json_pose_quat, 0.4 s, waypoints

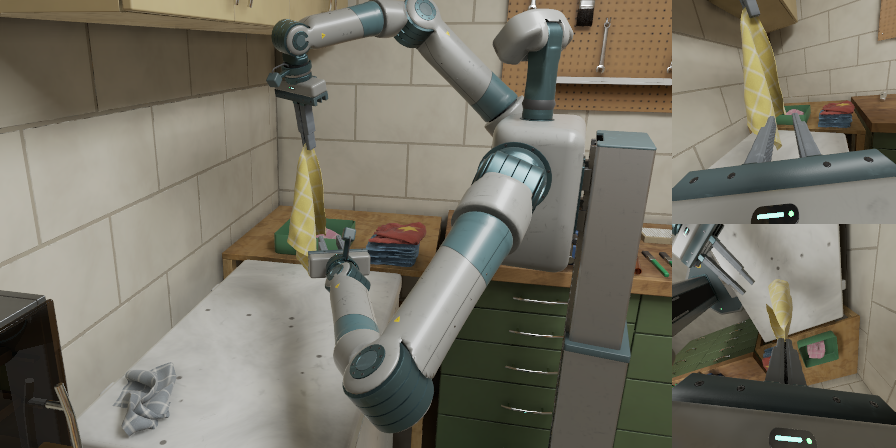R 573 30 440, 1 -32 -95, 95 -29 11, 2. L 482 103 221, 53 -85 0, -85 -53 0, 31. Base. Camera -34 1243 665, 38 -87 -30, -91 -40 1
{"right": {"position": [0.573, 0.030, 0.440], "rotation": [0.134, 0.799, 0.579, -0.093], "gripper": 0.002}, "left": {"position": [0.482, 0.103, 0.221], "rotation": [0.342, 0.621, -0.343, 0.617], "gripper": 0.031}, "base": [0.000, 0.000, 0.000]}

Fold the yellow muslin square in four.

{"right": {"rotation": [0.136, 0.796, 0.583, -0.091], "gripper": 0.000}, "left": {"position": [0.482, 0.102, 0.222]}}
